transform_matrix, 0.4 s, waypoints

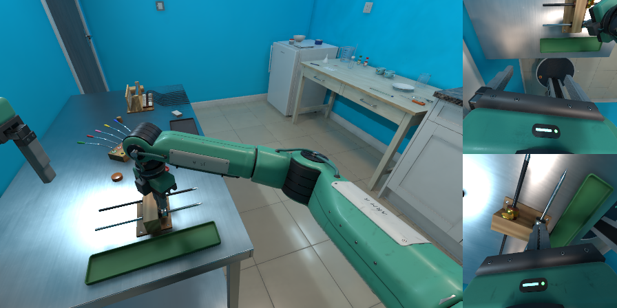R 567 137 81, -1 0 -100, -69 -73 1, 2. L 431 312 327, 0 0 -100, 0 -100 0, 110. Camera 142 -8 560, 79 -10 -60, -12 -99 0
right matrix: 0.726 -0.688 -0.008 0.567 -0.688 -0.726 0.001 0.137 -0.006 0.005 -1.000 0.081; gripper: 0.002
left matrix: 1.000 0.001 -0.003 0.431 0.001 -1.000 -0.001 0.312 -0.003 0.001 -1.000 0.327; gripper: 0.110

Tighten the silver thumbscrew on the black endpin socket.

right matrix: 0.719 -0.695 -0.010 0.567 -0.695 -0.719 -0.002 0.137 -0.006 0.008 -1.000 0.081; gripper: 0.042
left matrix: 1.000 0.001 -0.002 0.431 0.001 -1.000 -0.001 0.312 -0.002 0.001 -1.000 0.328
